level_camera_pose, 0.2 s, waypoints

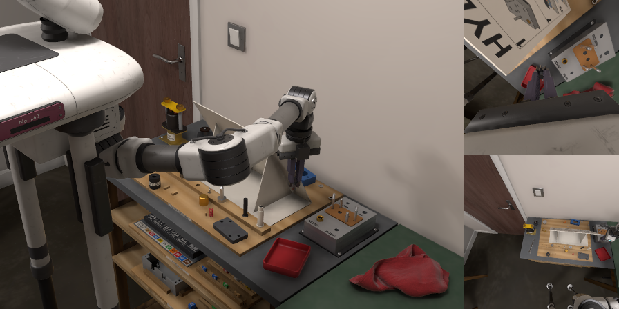R 171 829 1328, -1 100 0, 95 1 30, 10. Base. Camera 1018, 0 50 87, 100 0 0
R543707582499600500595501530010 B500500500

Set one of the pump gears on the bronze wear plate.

R566715584500600500596500528000
